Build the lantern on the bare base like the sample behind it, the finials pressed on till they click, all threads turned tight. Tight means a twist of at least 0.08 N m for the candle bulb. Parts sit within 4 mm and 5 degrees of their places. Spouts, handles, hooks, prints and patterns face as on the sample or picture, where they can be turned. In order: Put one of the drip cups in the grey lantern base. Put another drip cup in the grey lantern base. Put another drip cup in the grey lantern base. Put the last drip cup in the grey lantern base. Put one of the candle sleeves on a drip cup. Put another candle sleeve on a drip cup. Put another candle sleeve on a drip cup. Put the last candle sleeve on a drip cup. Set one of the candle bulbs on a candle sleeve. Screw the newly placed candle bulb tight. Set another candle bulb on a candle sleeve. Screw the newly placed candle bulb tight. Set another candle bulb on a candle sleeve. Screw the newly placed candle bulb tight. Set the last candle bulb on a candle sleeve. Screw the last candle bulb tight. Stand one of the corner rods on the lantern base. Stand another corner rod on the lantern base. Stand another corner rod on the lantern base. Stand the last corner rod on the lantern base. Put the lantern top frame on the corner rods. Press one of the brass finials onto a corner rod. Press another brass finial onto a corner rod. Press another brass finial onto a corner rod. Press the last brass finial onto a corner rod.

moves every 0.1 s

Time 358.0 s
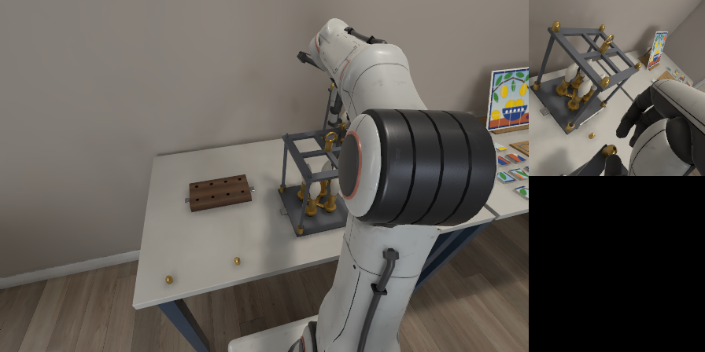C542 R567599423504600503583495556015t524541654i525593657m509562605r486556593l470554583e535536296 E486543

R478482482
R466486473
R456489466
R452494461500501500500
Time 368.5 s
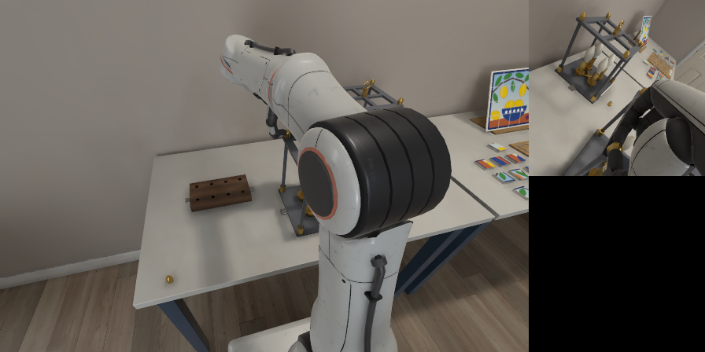C542 R522605413505600505591493541003t524549653i526581656m509564589r486561580l469560572e525536295 E486543

R500519499
hold
R500518498
R500513498
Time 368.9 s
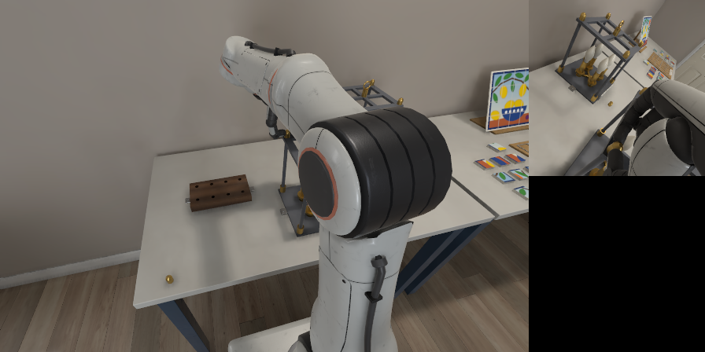C542 R522605413505600505591493541003t524549653i526581655m509564589r486561580l469560572e525536295 E486543

R500508499
R500504499
R500502499
R500501499
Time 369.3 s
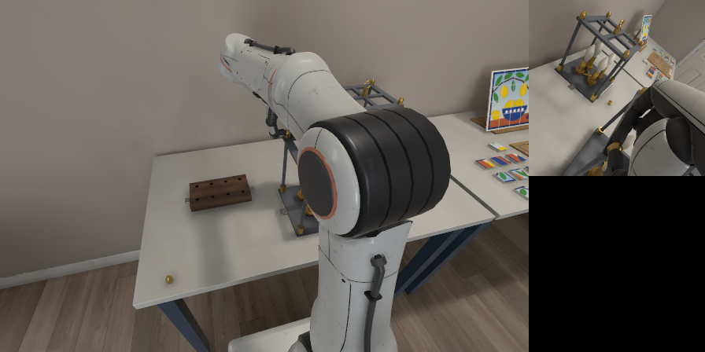C542 R522604413505600504591494541002t524549654i526581656m509564589r486561580l469560572e525536295 E486543

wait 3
Rt503523488i504477486r500500499
Rt501511495i501489494
Rt500499500i499500500r500500501
Ri500501500r500500501
Rt500498500i500502500
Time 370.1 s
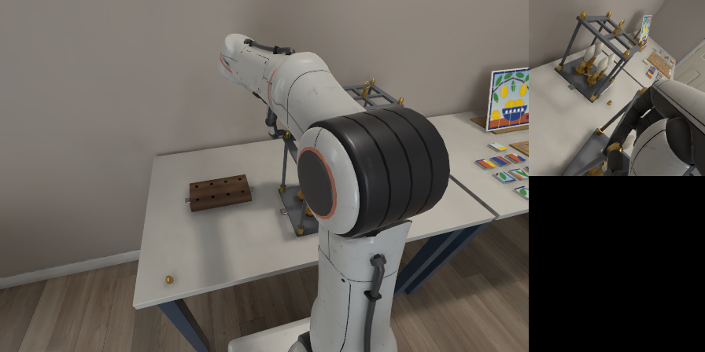C542 R522604413505600504591494541005t524547654i526582657m509564589r486561580l469560572e525536295 E486543

Rt500498500i500502500
Rt500496500i500504500
Rt500491500i499511500m500498507r500500504l501498505
Rm500499508r500500506l500498504
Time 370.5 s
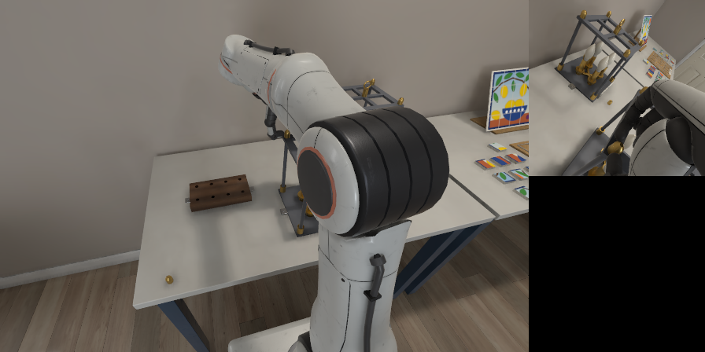C542 R522605413505600503591494541011t524543654i526587656m509563591r486561581l469559573e525536295 E486543

Rt501497501i499505500m500500508r500499506l501497508
Rt500501501m499500508r500497508l500500505
R501491499m499499507r500497505l500501504
R501480499m500499506r500498505l501500502
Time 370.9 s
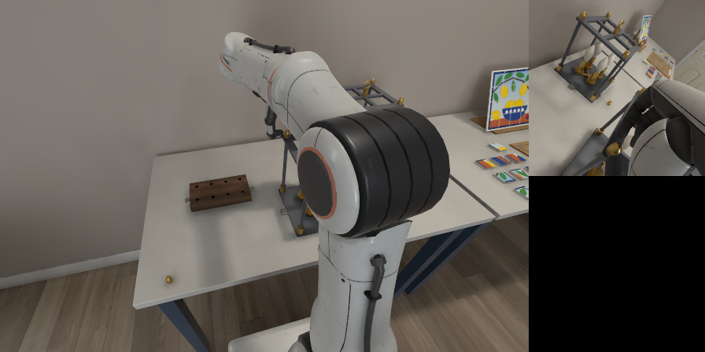C542 R522604413506600503591494541016t524540655i525593656m509562602r486558591l469558581e525536295 E486543

R495477493t500501500l501499502
R487484485r500500502
R477490474l500499502
R468495464r500500501
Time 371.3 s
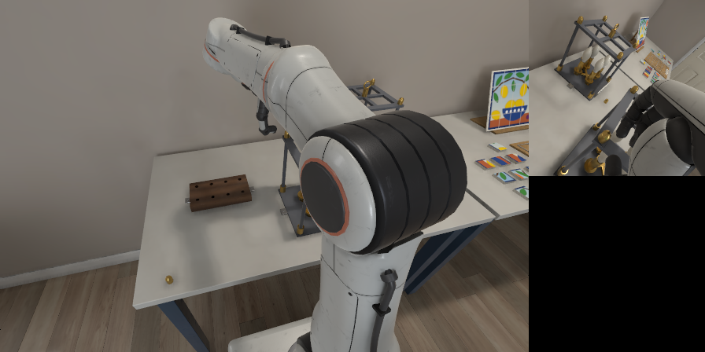C542 R516597407505600504591494541015t524541655i525593656m509562605r486557593l469556583e525535291 E486543

R463498458500497500500l501499501
R461502455499494500500
R460506455499490500500
R460511456499487500500
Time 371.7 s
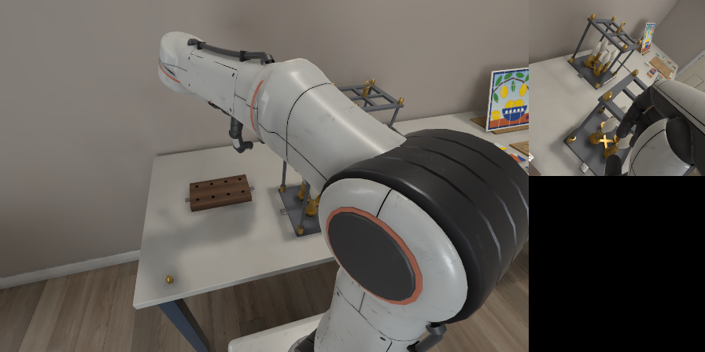C542 R497598386506600506586492551015t524541655i525593656m509562605r486557594l470555584e528533280 E486543

R461517457498485501500
R462523458498484501500
R465529462499482501500
R466536464499481502500
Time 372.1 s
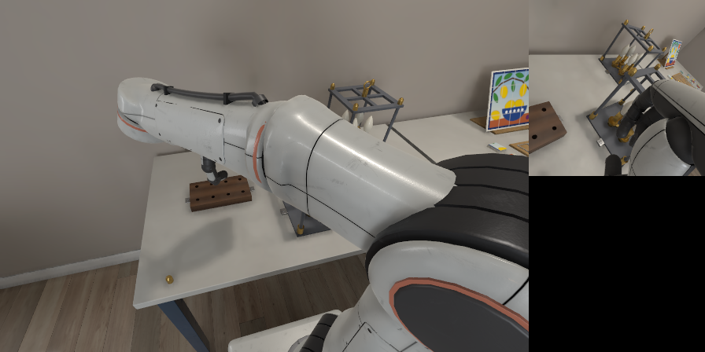C542 R481609369505600506570492571015t524541655i525593656m509562605r486557594l470555584e534533272 E486543

R469540466498481502500
R470542468498481501500
R471542468499482502500
R471542468499482502500
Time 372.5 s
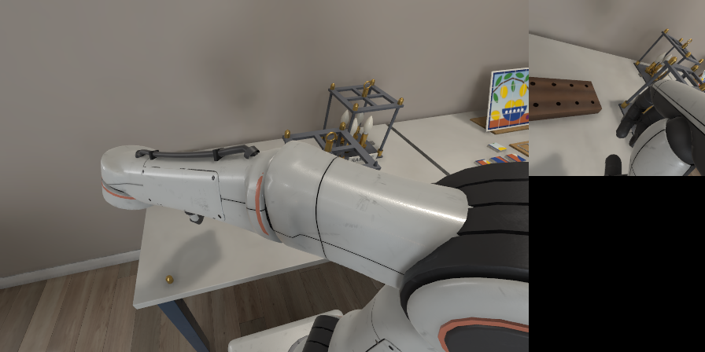C542 R467627355503600507549493587015t524541655i525593656m509562605r486557594l470555584e538533270 E486543

R470541467499483502500
R468540465499485502500
R468538465499488502500
R469537465499491501500
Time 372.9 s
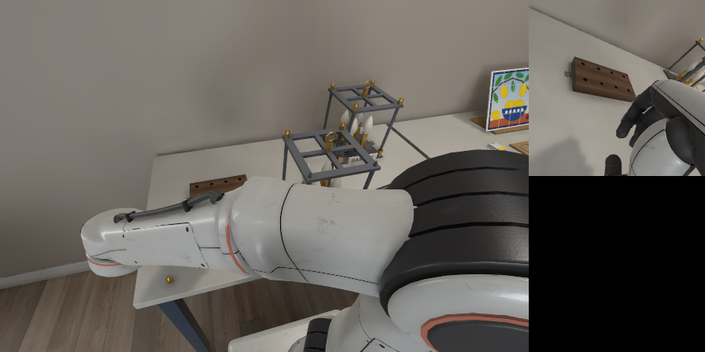C542 R453644341502600507530493595015t524541655i525593656m509562605r486557594l470555584e534533273 E486543

R469536465498494501500
R471535467
R476530473
R483524481
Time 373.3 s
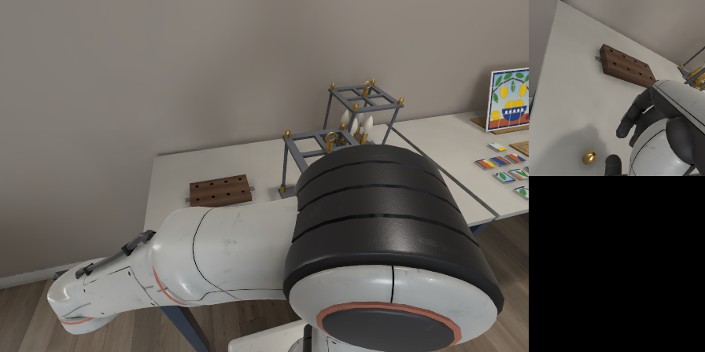C542 R442658328501600507527493596015t524541655i525593656m509562605r486557594l470555584e520534276 E486543

R491514490
R498506497499500501500
hold
hold
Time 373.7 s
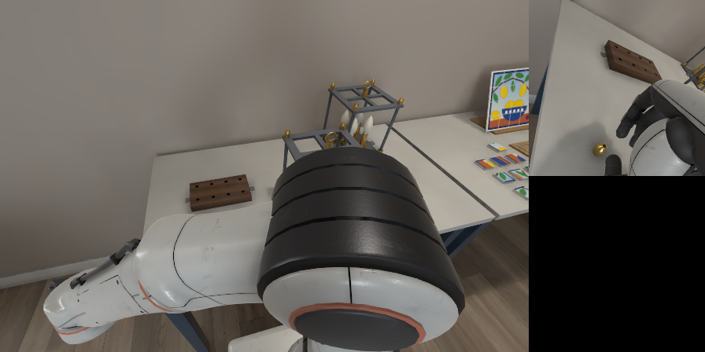C542 R440660326501600506527494596015t524541655i525593656m509562605r486557594l470555584e516535276 E486543

R496506504499500501500
R492513508
R494517506
R498516502500500501500
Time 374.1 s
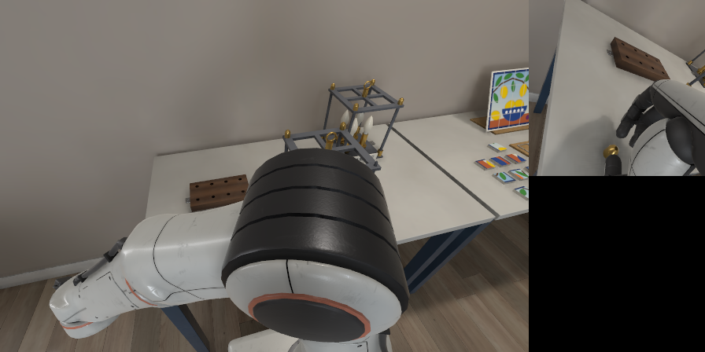C542 R438666328500600505527495596015t524541655i525593656m509562605r486557594l470555584e511536277 E486543

R501510500
hold
hold
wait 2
R501500500t500505500i500495500
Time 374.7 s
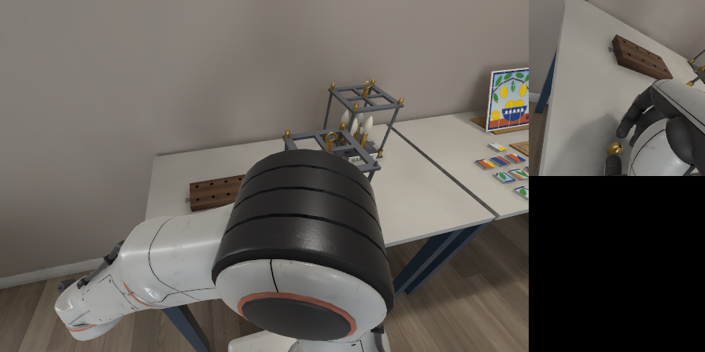C542 R437668328500600505527495596015t524541655i525593656m509562605r486557594l470555584e509536278 E486543

R501501500
Ri500495500
Rt500502500i500495500
Rt500502500i500495500
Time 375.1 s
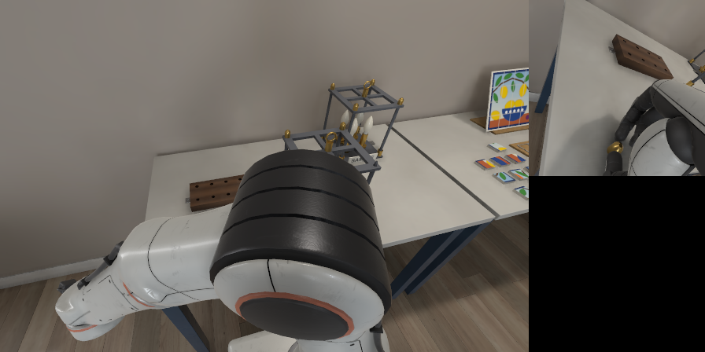C542 R437668328500600505527495596007t524546655i525587657m509562605r486557594l470555584e509537278 E486543

Rt500502500i501495500
Rt500503500i501495500
Rt500504500i500498500
Rt500501499i500498499r500500499
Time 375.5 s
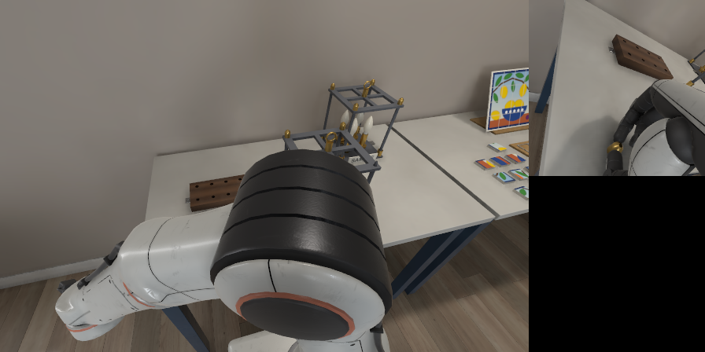C542 R437668328500600505527495596003t524548656i525583658m509562605r486557594l470555584e509537278 E486543

Rt501504497i501495497m500500496r500500496l500501497
Rt502507496i502491495m500499495l501500496
Rt501508496r500500496l501501496
R501498500t501509496i501492496m500500495r500500496l501501496
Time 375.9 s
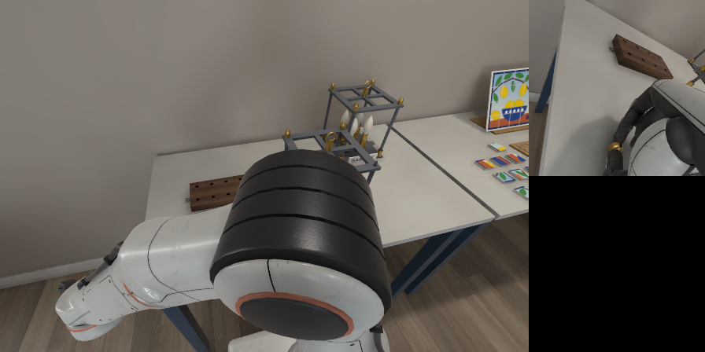C542 R438668328500600505527495596002t525548654i526581656m509561600r486557589l470556580e509537278 E486543

R502492501m500500495r500500496
R505484501500502500500r500501496l500501497
R515475504500506500500m500500496r499501496l500501497
R526468507500510500500m500500496r499501496l500501497
